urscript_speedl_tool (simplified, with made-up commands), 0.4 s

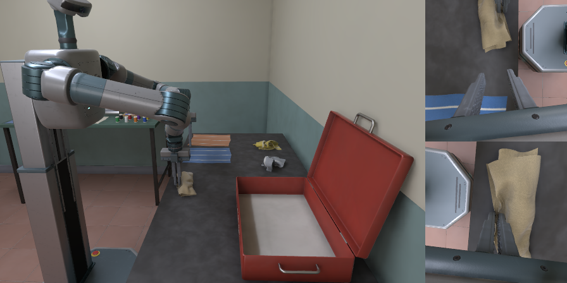R -170 610 1239, 1 100 3, 100 -1 -4, 7. L -150 494 1445, 3 95 -31, -100 0 -10, 44. Base. Camera 625, 0 31 95, 100 1 0

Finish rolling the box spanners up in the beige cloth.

right: speedl(in_tool([0.000, 0.000, -0.022, 0.01, 0.00, 0.00]), a=5)
right: rq_move(246)
left: speedl(in_tool([0.000, 0.000, 0.000, 0.00, 0.00, 0.00]), a=5)
left: rq_move(167)
set_base([0.000, 0.000, 0.000])
